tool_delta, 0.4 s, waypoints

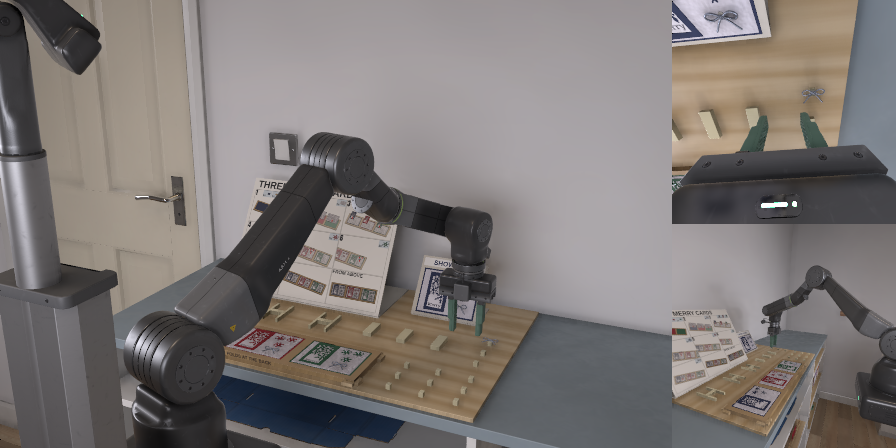R 267 700 1485, 0 100 0, 89 0 -45, 46. Base. Camera 756, 0 30 95, 100 2 0

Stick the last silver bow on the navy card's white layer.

R525543510500500500500 B500500500
